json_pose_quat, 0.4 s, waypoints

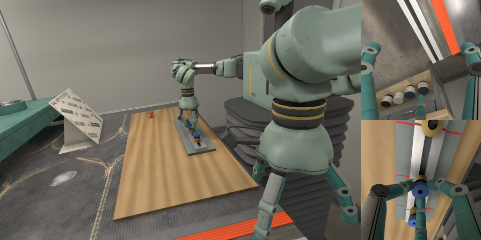R 357 -167 72, -1 0 -100, -93 36 1, 24, tips 0 -20 145, 18 10 145, -17 10 145. L 345 463 176, 0 0 -100, 0 -100 0, 142, tips 0 82 147, 71 -41 147, -71 -41 147. Base. Camera 530 668 436, -14 -92 -36, -98 19 -12
{"right": {"position": [0.357, -0.167, 0.072], "rotation": [0.002, 0.564, -0.826, -0.002], "gripper": 0.024, "thumb": [0.000, -0.020, 0.145], "index": [0.018, 0.010, 0.145], "middle": [-0.017, 0.010, 0.145]}, "left": {"position": [0.345, 0.463, 0.176], "rotation": [0.001, -1.000, 0.000, -0.001], "gripper": 0.142, "thumb": [0.000, 0.082, 0.147], "index": [0.071, -0.041, 0.147], "middle": [-0.071, -0.041, 0.147]}, "base": [0.000, 0.000, 0.000]}

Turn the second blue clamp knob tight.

{"right": {"rotation": [0.001, 0.089, -0.996, -0.001], "gripper": 0.010, "thumb": [0.000, -0.004, 0.137], "index": [-0.004, -0.002, 0.132], "middle": [0.004, -0.005, 0.131]}, "left": {"position": [0.345, 0.463, 0.175]}}
